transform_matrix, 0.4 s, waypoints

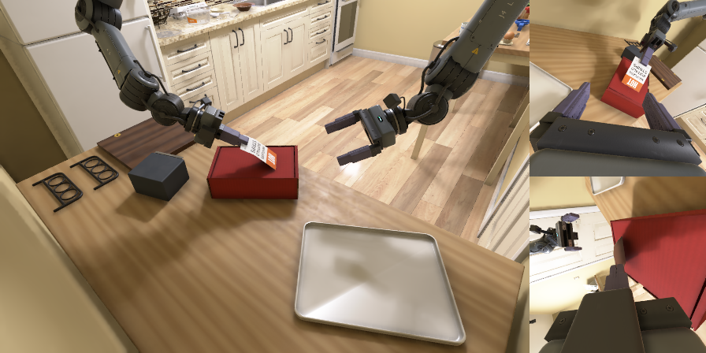R 235 27 1001, -28 84 -47, 21 -43 -88, 0. L 209 270 1030, 40 -84 -37, -83 -51 25, 94. Base. Camera 809 366 1430, -69 -34 -64, -40 92 -6
right matrix: 0.937 0.207 -0.280 0.235 0.344 -0.426 0.837 0.027 0.054 -0.881 -0.470 1.001; gripper: 0.000
left matrix: 0.394 -0.827 0.401 0.209 -0.206 -0.505 -0.838 0.270 0.896 0.248 -0.370 1.030; gripper: 0.094
base: 0.000 0.000 0.000

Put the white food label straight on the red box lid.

right matrix: 0.937 0.207 -0.280 0.240 0.344 -0.426 0.837 0.013 0.054 -0.881 -0.471 0.972
left matrix: 0.394 -0.827 0.401 0.209 -0.206 -0.505 -0.838 0.270 0.896 0.247 -0.370 1.030
